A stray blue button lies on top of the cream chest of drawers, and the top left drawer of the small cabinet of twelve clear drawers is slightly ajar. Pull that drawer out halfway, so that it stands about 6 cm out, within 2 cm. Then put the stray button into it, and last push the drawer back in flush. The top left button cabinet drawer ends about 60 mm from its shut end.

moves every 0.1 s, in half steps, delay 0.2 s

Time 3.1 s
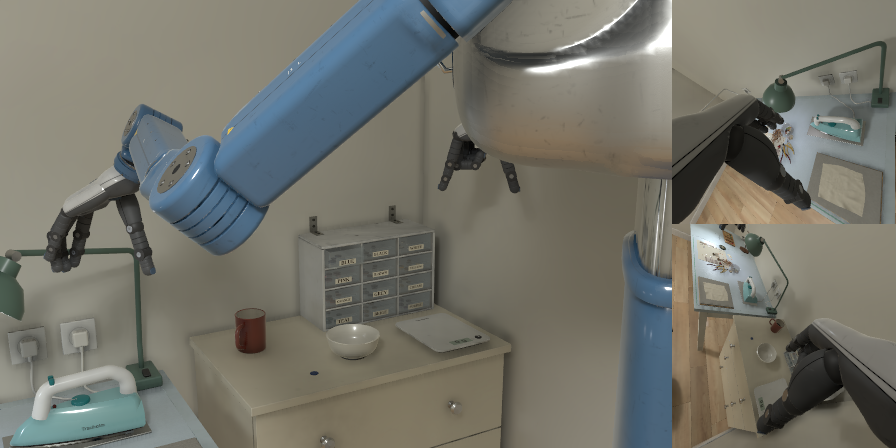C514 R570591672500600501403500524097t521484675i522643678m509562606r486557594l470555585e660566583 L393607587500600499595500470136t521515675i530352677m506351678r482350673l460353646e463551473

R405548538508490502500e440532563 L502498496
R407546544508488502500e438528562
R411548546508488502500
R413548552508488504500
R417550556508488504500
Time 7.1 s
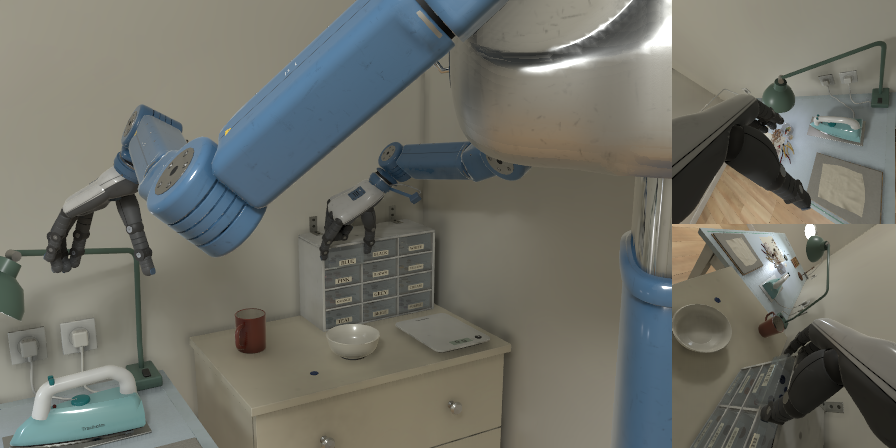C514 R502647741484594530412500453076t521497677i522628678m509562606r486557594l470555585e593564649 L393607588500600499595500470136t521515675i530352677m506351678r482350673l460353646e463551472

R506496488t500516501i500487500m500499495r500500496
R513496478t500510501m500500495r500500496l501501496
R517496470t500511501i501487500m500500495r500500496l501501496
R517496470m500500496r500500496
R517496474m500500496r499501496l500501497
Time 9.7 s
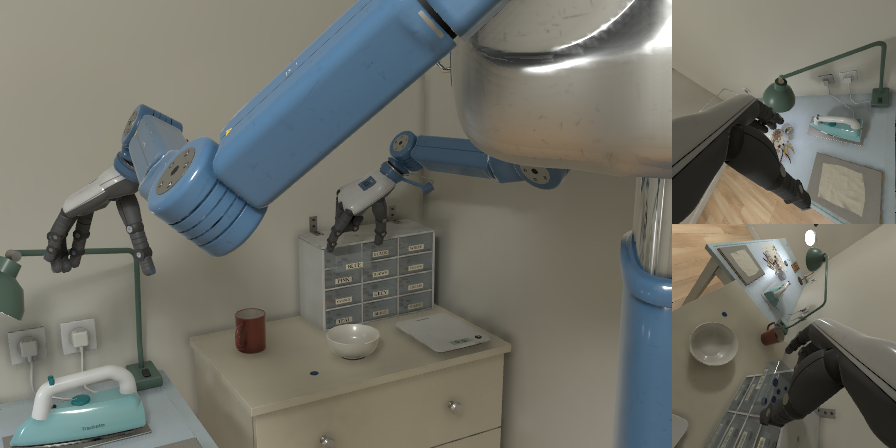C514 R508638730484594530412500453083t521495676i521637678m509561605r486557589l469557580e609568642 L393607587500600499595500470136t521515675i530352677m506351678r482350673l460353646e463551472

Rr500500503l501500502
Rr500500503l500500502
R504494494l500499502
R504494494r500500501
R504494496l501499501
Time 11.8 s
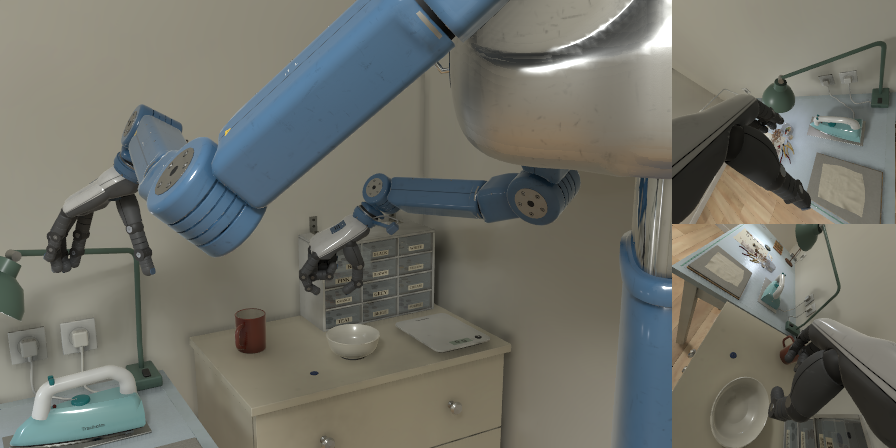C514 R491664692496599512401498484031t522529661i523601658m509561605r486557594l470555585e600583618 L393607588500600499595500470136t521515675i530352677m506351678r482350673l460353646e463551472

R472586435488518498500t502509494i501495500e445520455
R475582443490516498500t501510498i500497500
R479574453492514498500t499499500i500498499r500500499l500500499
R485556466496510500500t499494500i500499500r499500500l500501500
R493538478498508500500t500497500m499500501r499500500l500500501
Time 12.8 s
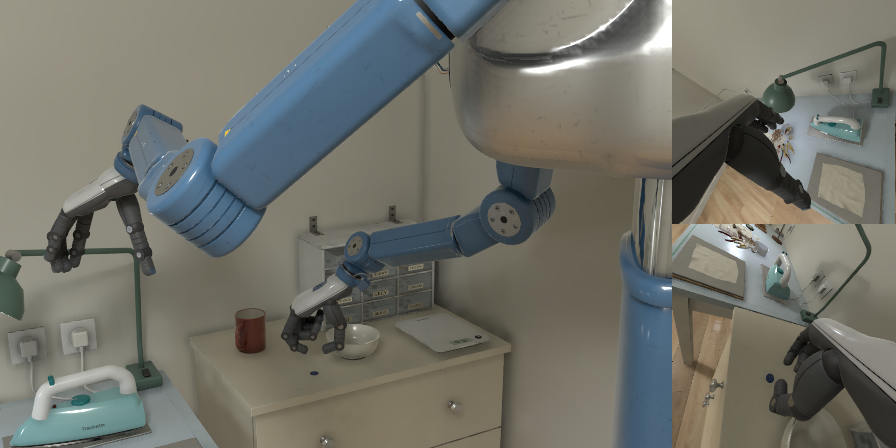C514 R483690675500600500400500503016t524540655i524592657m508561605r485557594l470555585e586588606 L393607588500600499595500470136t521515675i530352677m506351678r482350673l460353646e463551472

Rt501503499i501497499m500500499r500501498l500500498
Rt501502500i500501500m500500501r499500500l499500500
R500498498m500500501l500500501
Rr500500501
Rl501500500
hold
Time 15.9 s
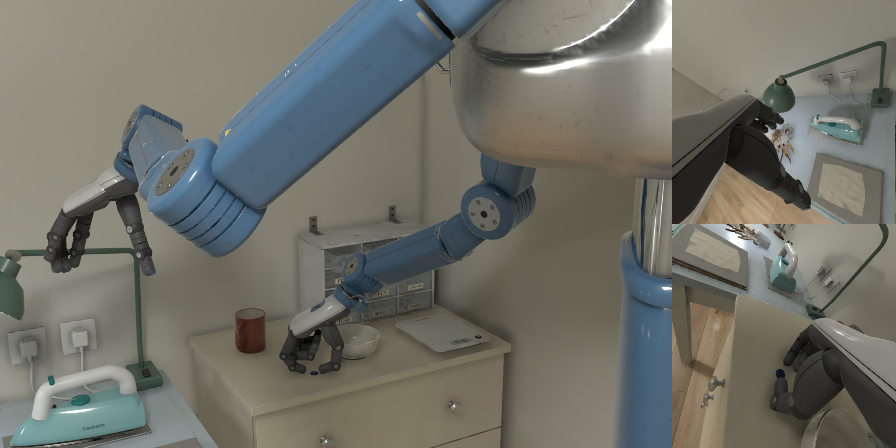C514 R481703675499600500400499503014t524541655i524591657m509562605r486557594l470555585e578586610 L393607587500600499595500470136t521515675i530352677m506351678r482350673l460353646e463551472

Ri500496500
Ri500496501
Rt500503500i501496501
Rt500503500i501496501
Rt500504500i500496501
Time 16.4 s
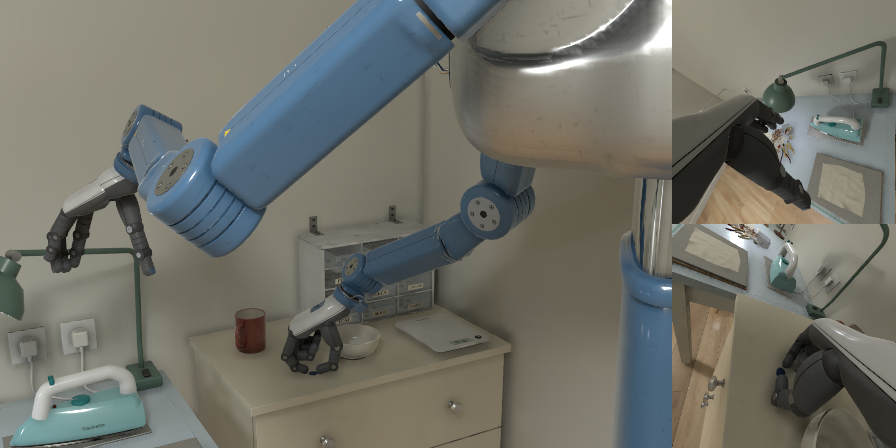C514 R481704675500600500400500503004t525547655i525584656m509562605r486557594l470555585e577586610 L393607587500600499595500470136t521515675i530352677m506351678r482350673l460353646e463551472

Rt500500499i499500500
Rt500503498i500498499m500500497r500500497l500500498
Ri500497498m500499495r500500496l501500496
R504500496t500504498r500500496
R504494496m500500495r500500496l501501496
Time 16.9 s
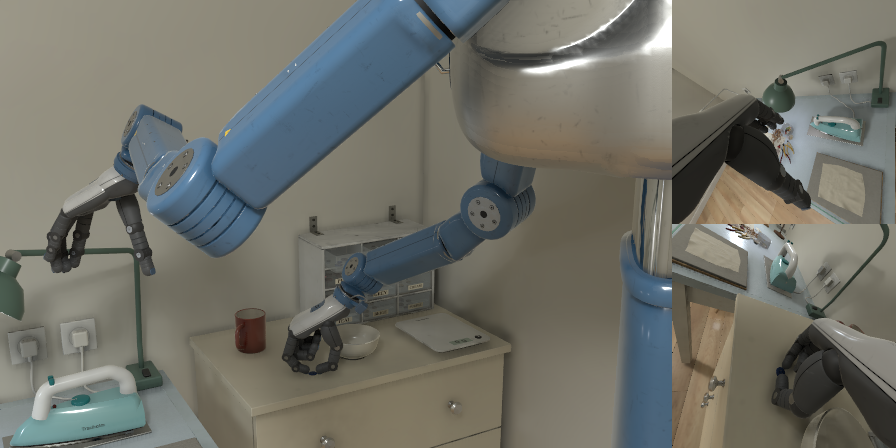C514 R481704675500600500400500503003t524548655i526583656m509562604r486557592l470555583e577586610 L393607587500600499595500470136t521515675i530352677m506351678r482350673l460353646e463551472

R504486496m500500495r500500496l501501496
R502476496t501503499r500500496
R502470496t501502499i501498499m500501496r500501497l500501497
R502462496i500498499m500502498r499502498l500501499
R502458498m500501500
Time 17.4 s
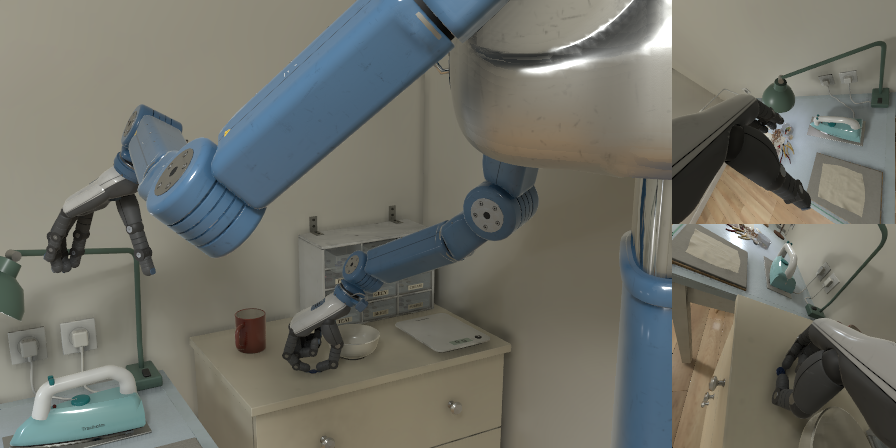C514 R482701675500600501400500503002t524548654i526583656m509561596r486557586l470556577e581587608 L393607588500600499595500470136t521515675i530352677m506351678r482350673l460353646e463551472

R500468500r499501500l500500501
R502486498
R500496498i501497499m500500501
Rr500500501
hold
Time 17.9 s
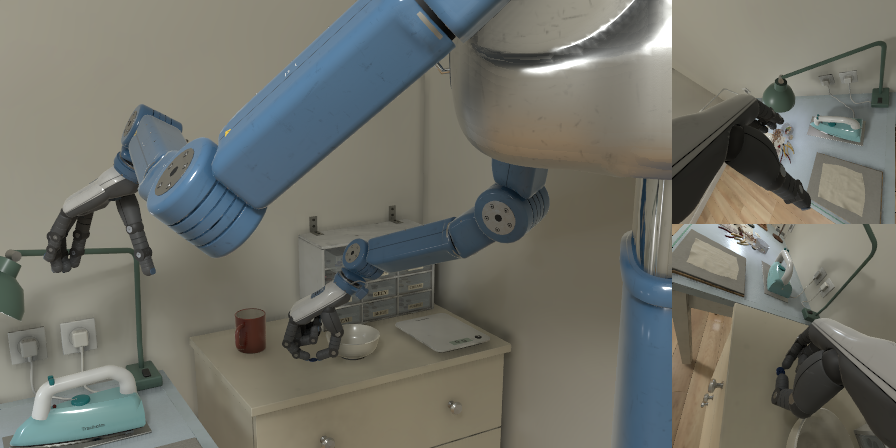C514 R482695675500600501400500503003t525548654i526583656m509562595r486558585l469557577e584587608 L393607587500600499595500470136t521515675i530352677m506351678r482350673l460353646e463551472

R504486496e494500498
R510468492502496500500i500498499e508502490
R518442492506492500500
R526420497508490500500
R532402511510488498500
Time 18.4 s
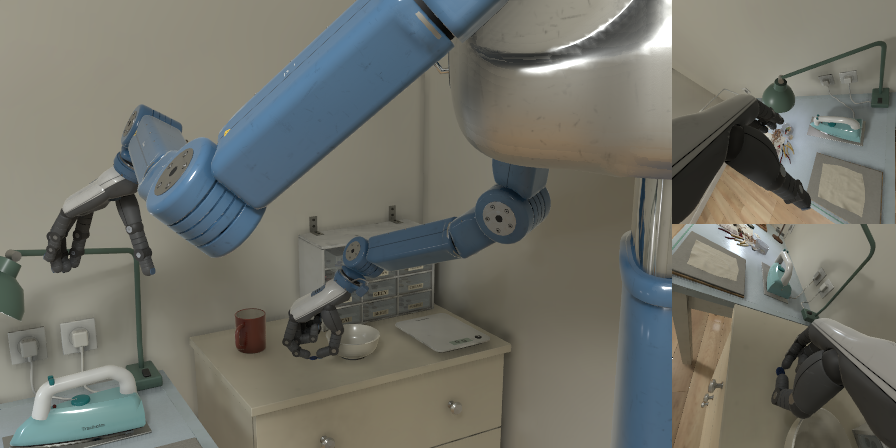C514 R482691674500600501400500501003t525548654i526583656m509562596r486558586l469557577e588588605 L393607588500600499595500470136t521515675i530352677m506351678r482350673l460353646e463551472

R535398527510484498500i500497499
R537400547510482498500t500503499r500501499
R538410565512480498500i501496498m500500499r500501498l501500499e533478559
R536418577512480498500t500504499m500501497r500501497l501501498e522474565
R534426583512482498500r500501497
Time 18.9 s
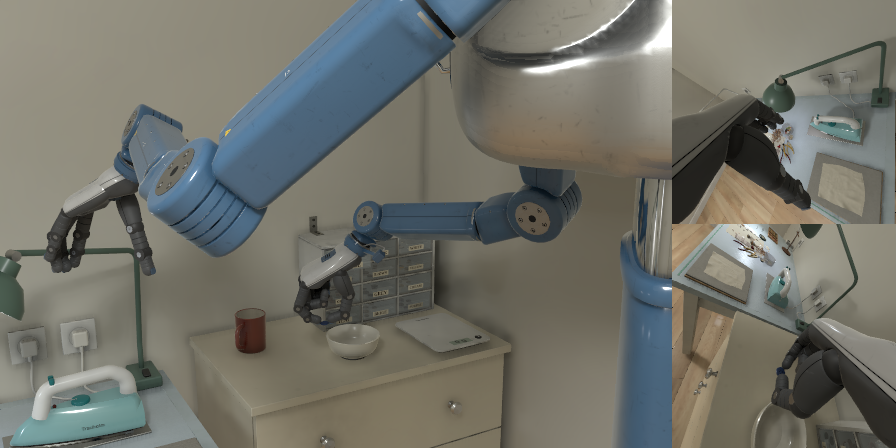C514 R489670679500599510400501490003t525548654i526583657m509562596r486558586l469557577e600586608 L393607587500600499595500470136t521515675i530352677m506351678r482350673l460353646e463551472

R532426587510482498500m500501497l500501498
R534428587510484498500
R536428589512484500500
R536430587512484500500e504464566
R532436591512484498500e494462566
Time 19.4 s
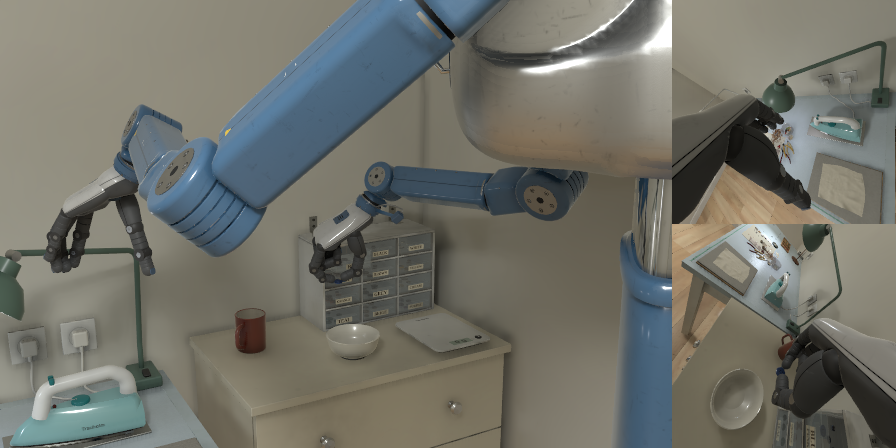C514 R498650703498598522404504474003t524548655i526582656m509563592r486560582l469559574e608577627 L393607588500600499595500470136t521515675i530352677m506351678r482350673l460353646e463551472

R528448595512484498500e482460570
R519470603512484498500e466458571
R511494606512484498500
R504520592510486498500
R500536566508492500500
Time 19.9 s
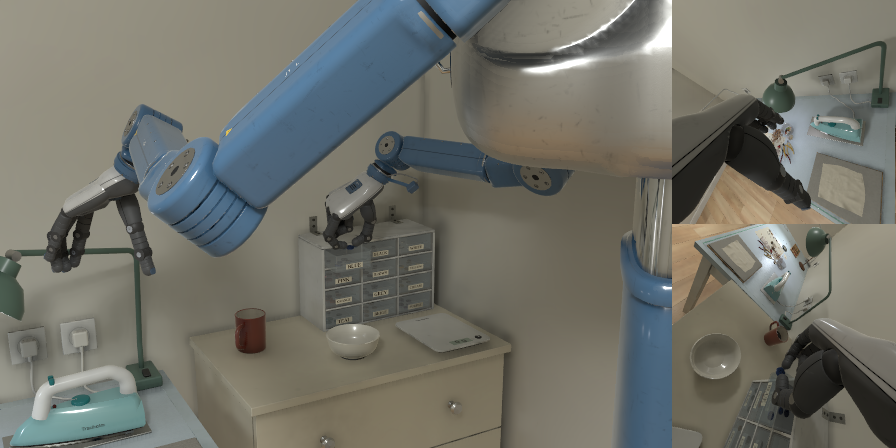C514 R504639725495595530408507462003t524548655i526582656m509563592r486560582l469559574e607569640 L393607587500600499595500470136t521515675i530352677m506351678r482350673l460353646e463551472

R499544534506496500500
R500542510
R500528498
hold
hold
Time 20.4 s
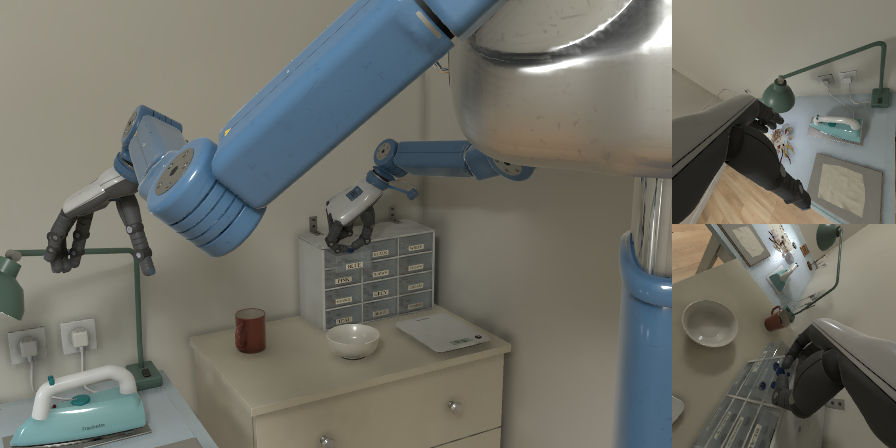C514 R504647742493594535411510456003t524548655i526582656m509563592r486560582l469559574e596564649 L393607588500600499595500470136t521515675i530352677m506351678r482350673l460353646e463551472

Rt501503499i500497499m500500501
Rm500499502r500500501l501499501
Rm500499503r500499502l501499502
Rm500499503r500499503l501499503
Rt500501499i500499499m500500501r500500501l500500501
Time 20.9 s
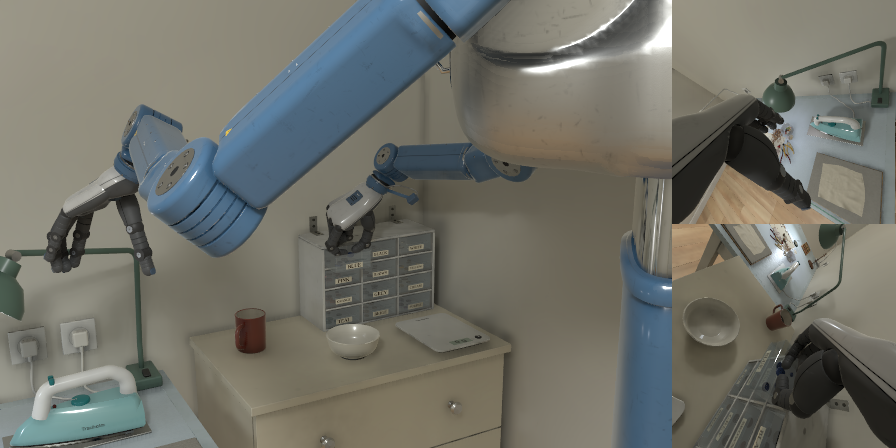C514 R504649741493593535411510456003t524548655i526582657m509563593r486559583l469558575e595565648 L393607588500600499595500470136t521515675i530352677m506351678r482350673l460353646e463551472

Rt499500500i500501500m500501498r500501498l500501498
Rt500499500
hold
Rt501498500i500502500
Rt500498500
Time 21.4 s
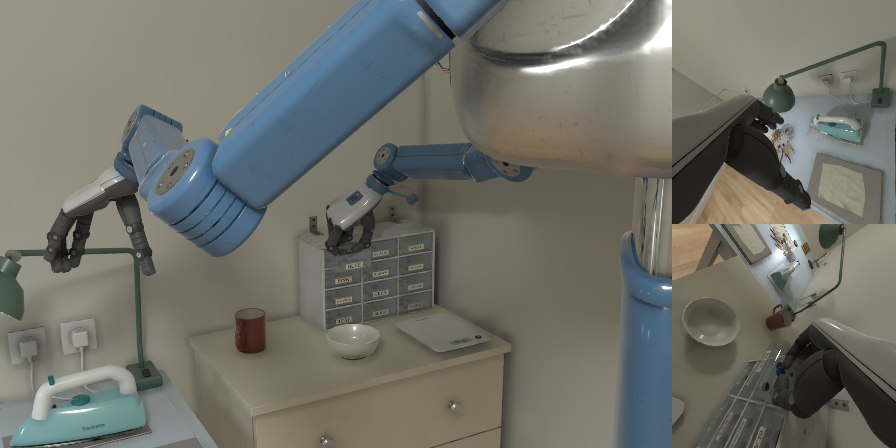C514 R504649741493593535411510456004t524548655i526582656m509563593r486560583l469558575e596565648 L393607587500600499595500470136t521515675i530352677m506351678r482350673l460353646e463551472

Rt500494500i499507500m500500501r500500501l500500501
Rt500493501i498509501m500500503r500498504l501498504
Rt500494500i498510501m500502506r500496505l501498505
Rt501496500i499509501m500499509r500497505l500499503
Ri499508502r500498504l500500502
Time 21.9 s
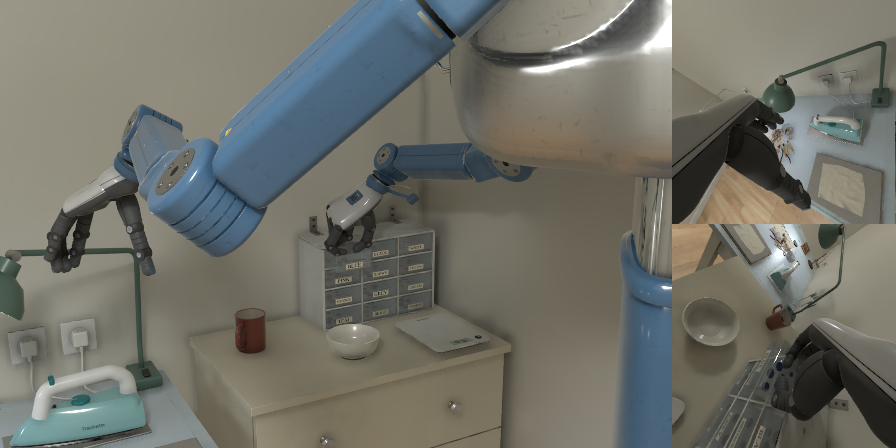C514 R505649741493593535411510456009t524543655i525585655m509563594r486559584l469558576e596565648 L393607588500600499595500470136t521515675i530352677m506351678r482350673l460353646e463551472

Ri499508502m500498505l500500502
R498492494t501498501m500500503r500500503l500500502
R500476492i499508502l500500502
R500464492t500501501i499504502m500500502r499502503l501499504
R502458492t500504500i500498500m499500500l501499503
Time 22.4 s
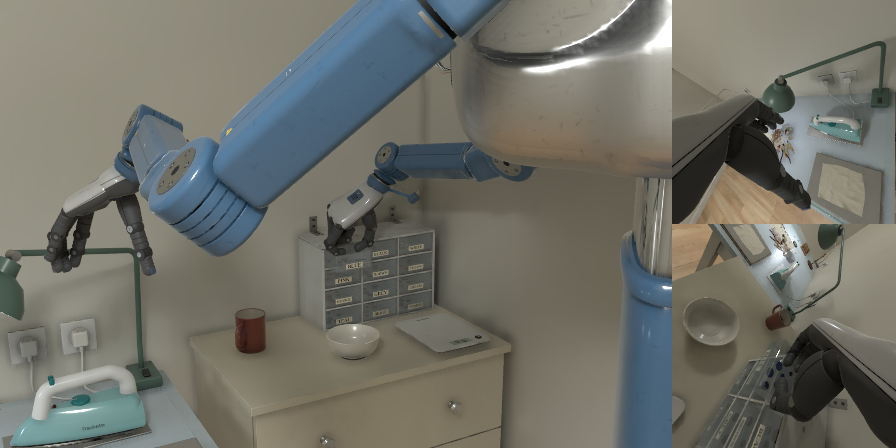C514 R505648741493593535411510456015t525540654i525591656m509562604r486555591l469557581e597564648 L393607588500600499595500470136t521515675i530352677m506351678r482350673l460353646e463551472

R502464494t500506499i501493498m500500496r500501498l501500498
Rt500502500i500498500m500500501r500500501l500500501
Rt500498500i500499500m500500502r500500501 L504496498
Rt500500499i500499499m500500501r500501500l500500501
Rt500499500i500499500m500500501r500501500l501500500
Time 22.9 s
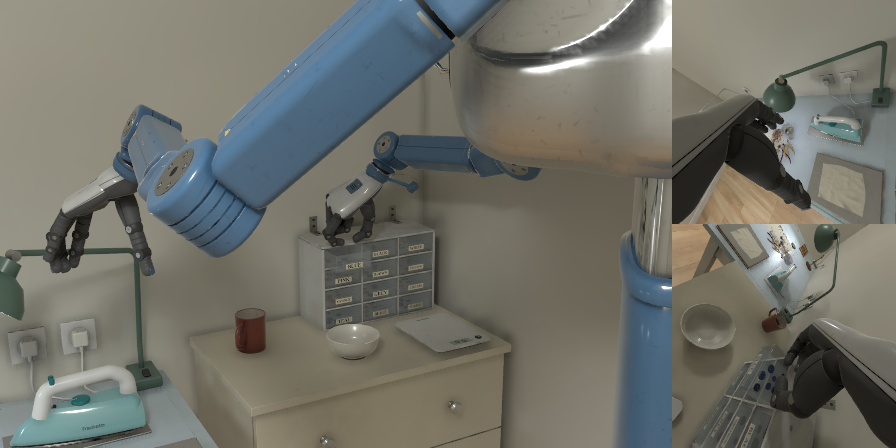C514 R504641740493593535411510456010t525545654i525590656m509562603r486557592l470556583e600564648 L393607587500600499596500470136t521515675i530352677m506351678r482350673l460353646e463551472

R502494494i500499500
R509494478t500500501r500500501
R519494458 L502498494
R530504435
R536516423
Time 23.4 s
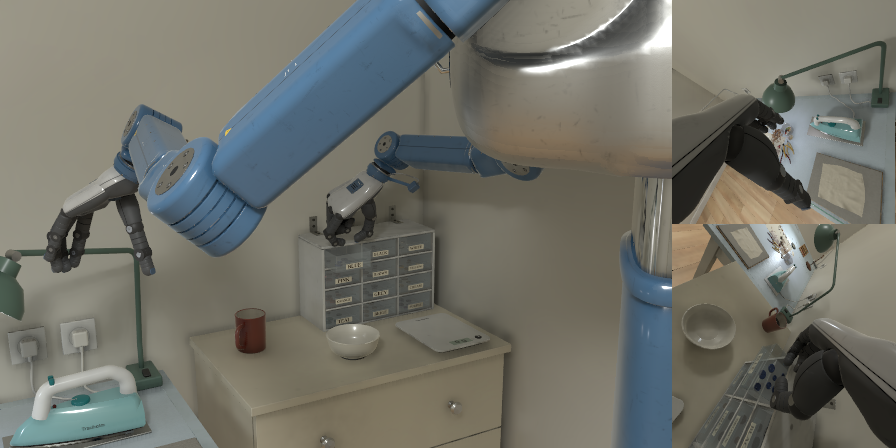C514 R505641738493593535411510456011t525543655i525590656m509561605r486557593l470556584e603565646 L393607588500600499595500470136t521515675i530352677m506351678r482350673l460353646e463551472

R530544435
R517564460
R500560492498500500500
R490536516
R483510530
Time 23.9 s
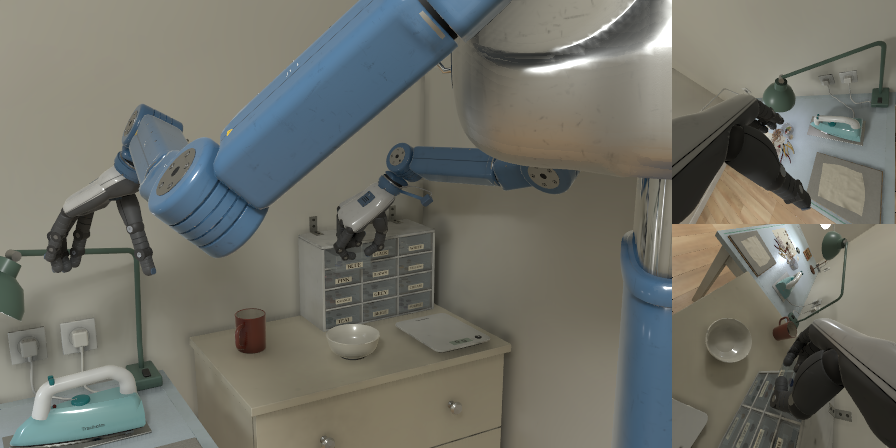C514 R511651725493593536411510456011t525544655i525590656m509561606r486557594l470556584e610570638 L393607587500600500596500470136t521515675i530352677m506351678r482350673l460353646e463551472

R485500530
R485494528
R485492530
R483494532t499500500
R481494534
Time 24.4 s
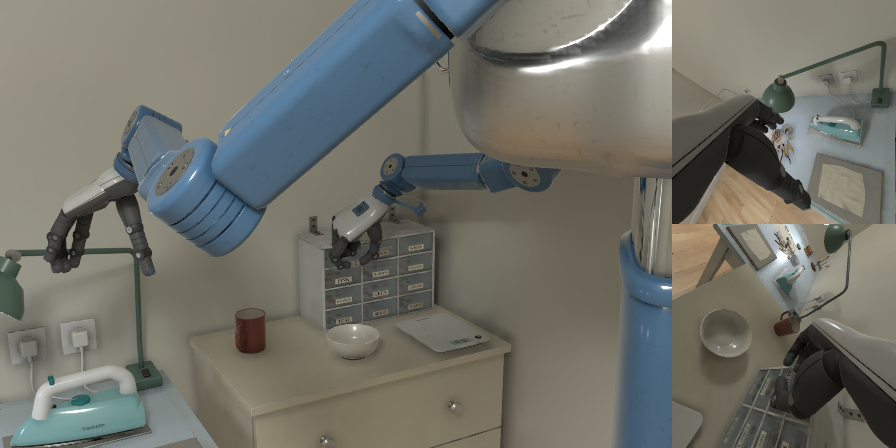C514 R507654733493594535411510456011t525544655i525590656m509561606r486557594l470556584e601568643 L393607588500600499595500470136t521515675i530352677m506351678r482350673l460353646e463551472

R483498528
R485496522
R490496516
R494496512
R498496506
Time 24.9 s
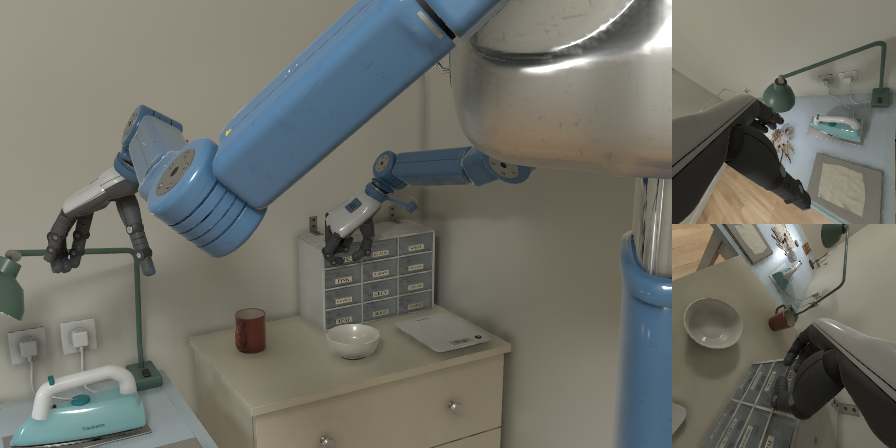C514 R503654740493594535411510456011t524544655i525590656m509561606r486557594l470556584e593565648 L393607588500600499595500470136t521515675i530352677m506351678r482350673l460353646e463551472

hold
hold
hold
R508486488t498497500i499501500
R517472472t498492501i499505500r499500501
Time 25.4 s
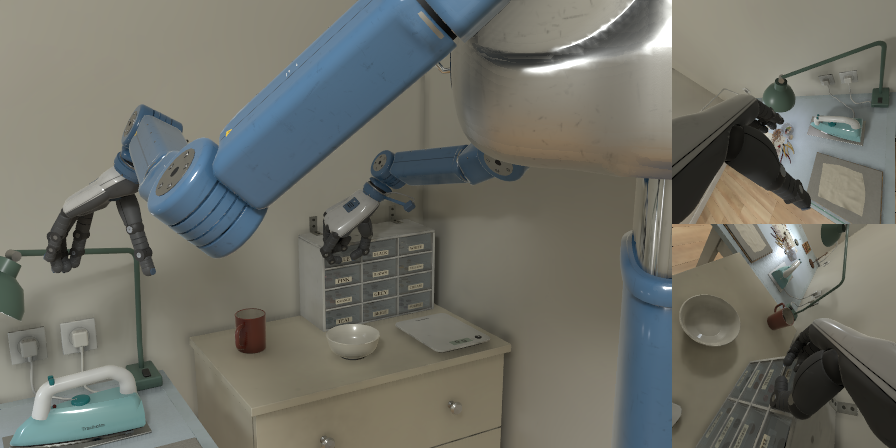C514 R502654741493593535411510456010t525544654i525590656m509561606r486557594l470556584e591564649 L393607587500600499595500470136t521515675i530352677m506351678r482350673l460353646e463551472

R525450457t498489500i499510500e551514477
R527430451t499490501i499511501
R525414453t496491507i498510507
R521414463t497494509i498508510r501500500
R515432474i498504508
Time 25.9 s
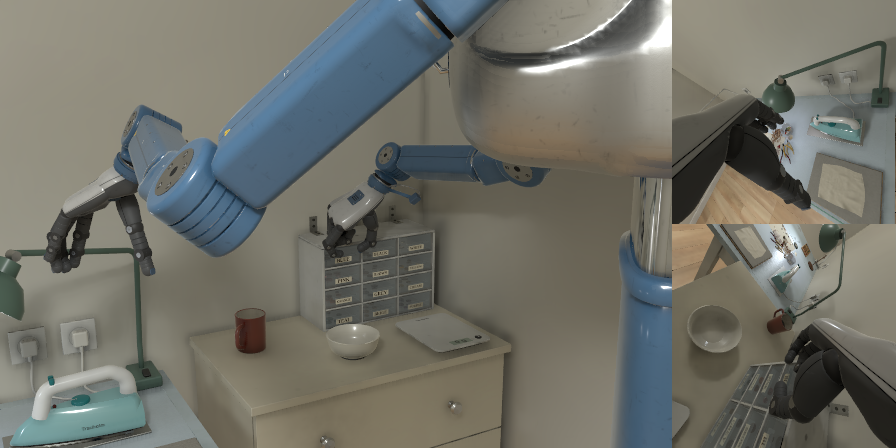C514 R506646735493593536411510456026t523534655i524600657m509562606r485557594l470556584e603567644 L393607588500600499595499470136t521515675i530352677m506351678r482350673l460353646e463551472

R510454482t500498504 L500498500
R504474490
hold
Rt501499500
hold
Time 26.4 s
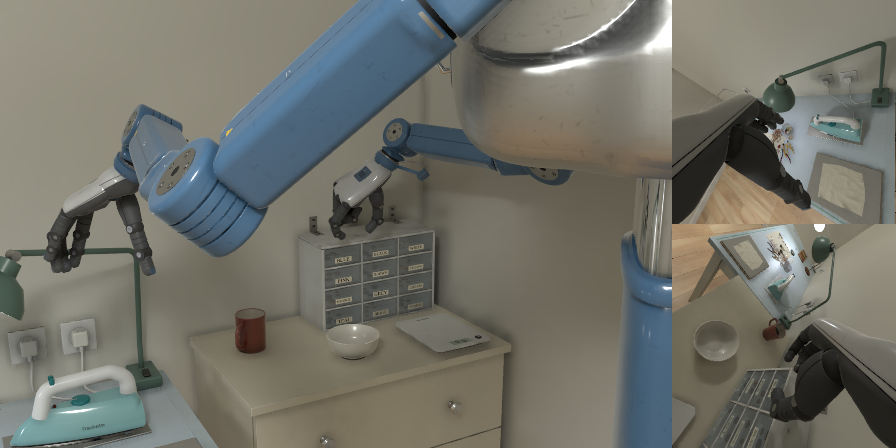C514 R509631729493593535411510456036t521527665i521607667m509562606r486557594l470556584e613566643 L393607588500600499595500470136t521515675i530352677m506351678r482350673l460353646e463551472

hold
hold
hold
R502498496
hold
